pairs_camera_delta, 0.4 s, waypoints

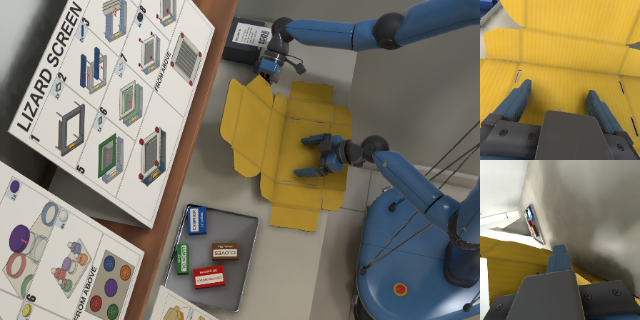R 55 -166 1845, -33 94 7, 21 0 98, 0. L 181 -8 1810, -79 9 60, 23 -87 44, 94. Base. Camera 2506, -3 -46 -89

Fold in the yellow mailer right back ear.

R: position x=+43 y=-10 z=-38 rotation rx=+0.1 ry=-6.4 rz=-13.8 grip=+1 | L: position x=+1 y=+8 z=+8 rotation rx=-0.3 ry=+1.3 rz=-0.8 | base forward=+0 left=+0 turn_left=+0.0
